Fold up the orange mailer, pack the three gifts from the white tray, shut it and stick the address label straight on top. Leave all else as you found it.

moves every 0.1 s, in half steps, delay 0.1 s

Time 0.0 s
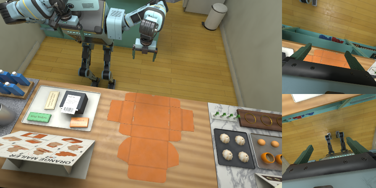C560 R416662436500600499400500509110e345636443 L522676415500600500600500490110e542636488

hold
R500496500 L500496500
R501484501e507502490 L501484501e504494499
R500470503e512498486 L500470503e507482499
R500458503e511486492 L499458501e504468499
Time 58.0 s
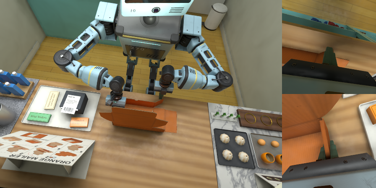C560 R482721338494585447401500511009e414668395 L552719371498599485599500489000e630671376

L518510438500500500500
L509500432501500504500
L498500432501500507500
L483504436504500510500
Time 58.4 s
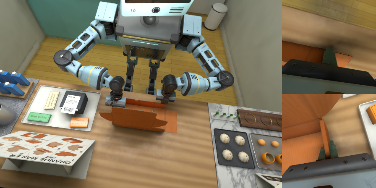C560 R482721338494585447401500511009e414668395 L555723358497599485599501490000e633671378

L465506442507500510500
L453506454510500507500
L442506469513500502500
L435504485513502496500
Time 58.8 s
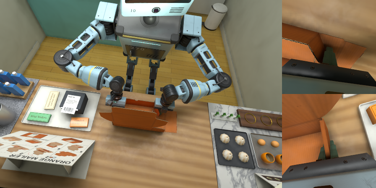C560 R482721338494585447401500511009e414668395 L549724346491599490599508490000e627672375

L435504499511502492500
L439504515509500489500
L446504530504500487500
L460502545500500492500
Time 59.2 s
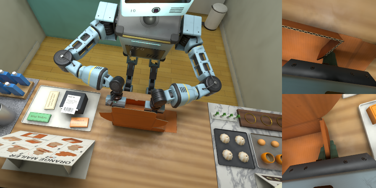C560 R482721338494585447401500511009e414668395 L535725345496600499599504490000e611673368

L474502553
L487502535
L494502511
L499502501
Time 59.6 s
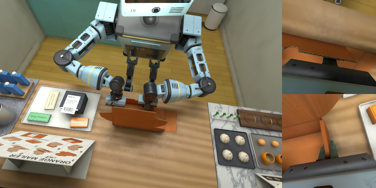C560 R482721338494585447401500510009e413668395 L529725355500600499599500490000e605673367

hold
L499494499
L502460493
R494520500501500501500 L504420485
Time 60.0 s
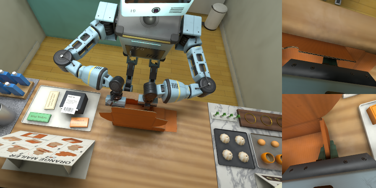C560 R482721338495585447400500510009e413668395 L529723355500600500599500490000e605673367

L513408479501500501500
L522420476501500504500
L540450475503500517500
L556480474505500528500
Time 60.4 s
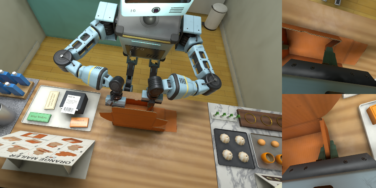C560 R482721338495585447400500510009e413668395 L533705351496600500599504489000e608664366

L565498473505500534500
L568502470505500534500e601516549
L566508467504500533500
L560516458504500533500
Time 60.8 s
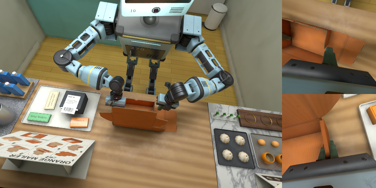C560 R482721338495585447400500510009e413668395 L548704344471596503595529490000e629667374

L550532446504500530500
L541546433504500530500
L534552428502500528500
L531552425502500525500
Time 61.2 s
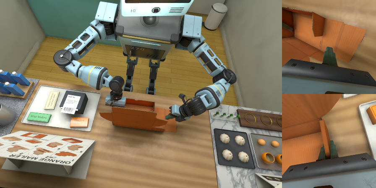C560 R482721338495585447400500510009e413668395 L559712332450586505586550491000e640673383

L520546420503500523500
L503538414501500521500
L484526412501500516500
L470518415501500510500
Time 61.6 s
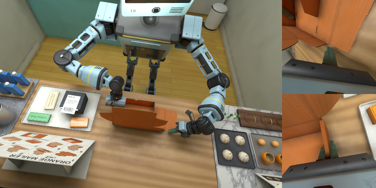C560 R482721338495585447400500510009e413668395 L562721314436576507576565492000e634680381

L441508440500500508500
L420504475498500507500
L443502513496496504500
L489502544491490503500
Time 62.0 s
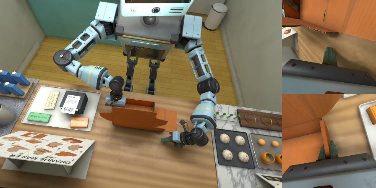C560 R482721338495585447400500510009e413668395 L551723305431572508571570492000e617681373

L515502558487486504500
L512500561482482504500
L505500559479478501500e588498562
L499500559479478498500e574492556
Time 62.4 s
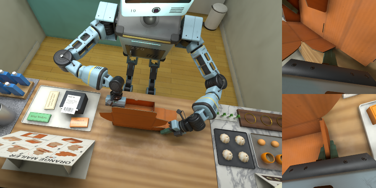C560 R482721338495585447400500510009e413668395 L552723317430570489571570493000e633686383

L489500561480484494500
L469502558486492483500
L458504546493496473500
L456504529499500467500
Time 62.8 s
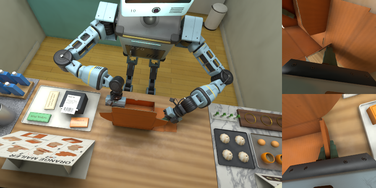C560 R482721338495585447400500510009e413668395 L547722330438574473578562491000e644684391

L459504515502502465500
L459504506502502465500
L460504502498502466500
L460502497492500466500
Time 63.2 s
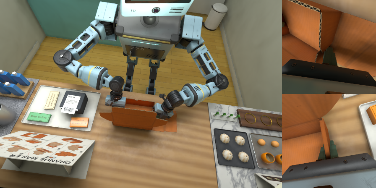C560 R482721338495585447400500510009e413668395 L539723333456586474590543491000e633682381

L462502490488498467500
L463502483486498469500
L465502473485498470500
L465502456485498470500
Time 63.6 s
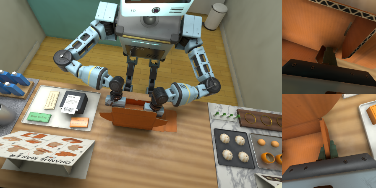C560 R482721338495585447400500510009e413668395 L530723331482592465598515489000e617679372

L472502454486498474500
L485500473492500486500
L499484499500500497500
L508448523510500504500
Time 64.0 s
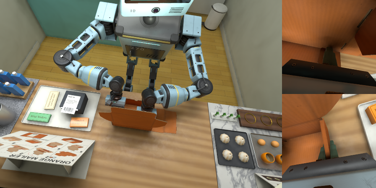C560 R482721338494585447401500511009e413668395 L525723325496591458599499490000e603676367

L515420541517500506500
L523410547520500506500
L540424542521502510500
L567454529522504520500
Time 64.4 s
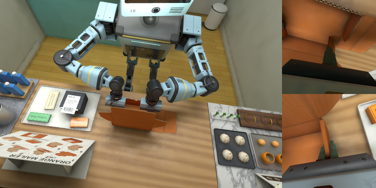C560 R482721338494585447401500511009e413668395 L530706334492595469599505490000e607669366

R499516501 L590482518522504529500
R499510501 L599496513521502533500
R499504501500498497500 L599502504518502530500
R497504500500498489500 L598512489511502523500
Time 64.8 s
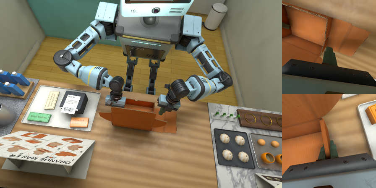C560 R482721338494585447401500511009e413668395 L550702337471594483596528490000e630670376

R497504500500498483500 L597522476505500520500
R496504501499500482500 L595528469504500518500
R496504501499500484500 L594528467503500517500
R497504500502500490500 L594528467501500518500
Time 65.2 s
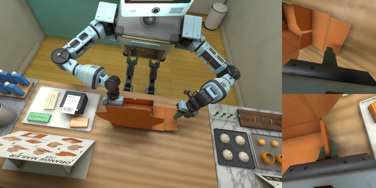C560 R481721338503584446401510510009e409669399 L568706333458590487591541491000e648673390

L580524473501500516500
R500504500 L543514484
hold
R500504500501500499500
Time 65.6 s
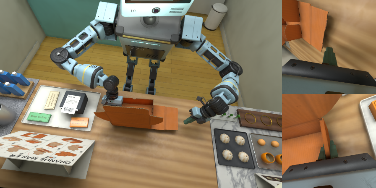C560 R481721338506584446401513510009e407670400 L585710328449585488586550491000e654673398

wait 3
L500502500
hold
L501500501
hold
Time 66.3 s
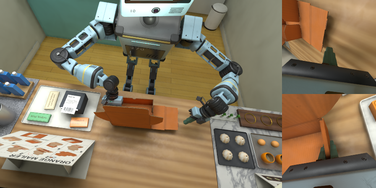C560 R481721338506584446401513510009e407670400 L584711328450586488586550491000e654673398

hold
L484524501
L469546505501500501500
L455546508
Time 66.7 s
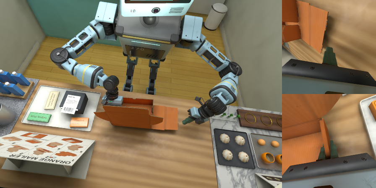C560 R481721338506584446401513510009e407670400 L582714328450585488586550491000e654674398

L449530505
R501506501501500507500 L453506504
R506508500503500514500 L457486505499500501540
R513510499503498514500 L452474508499502501540
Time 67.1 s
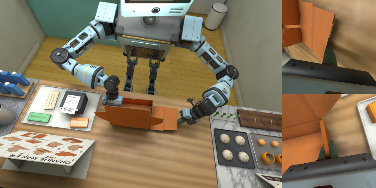C560 R480721338500584446401507511009e408669400 L573718329450585487586550492000e650678396

R513512499503498509500 L450464506501502501540
R510512499501498504500 L452454505501500501535e479484473
L450452504500500500500
L443456505
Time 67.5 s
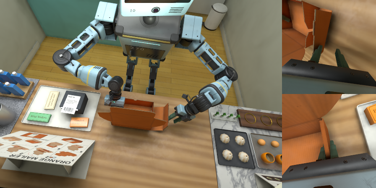C560 R480721338494585447401500511009e412668396 L563709330449585488586550491049e646677391

L436464506
L431476506501500501500
L433490506501500504500
L438504505498500510500
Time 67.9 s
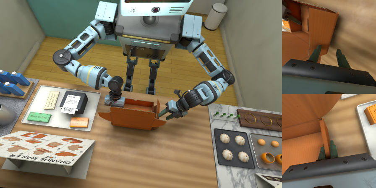C560 R481721338494585447401499511009e413668396 L549702332448585488586551491050e639675383

L441516505498498516500
L452528505497496511500
L466536502496496504500
L483540500493496501500
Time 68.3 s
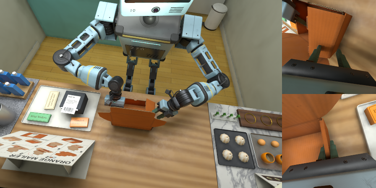C560 R481721338494585447401499511009e413668396 L537705333441580485581558492050e633680381

L497542500489494497494
L506542497486492483500
L506540497485492470491
L506534497484494463500
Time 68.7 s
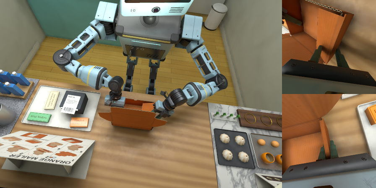C560 R481721338494585447401499510009e413668396 L535713333448582475585551491039e632683381

L506534497484494460494
L507526496481494460500
L509520497481496457497
L509514497481496457500
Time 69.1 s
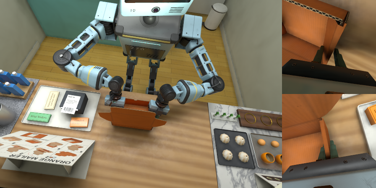C560 R481721338494585447401499510009e413668396 L536719333474589461597523490030e625681376

L507508496481498460500
L510502496481500460500
L513502496484500463469
L513502496492498483500
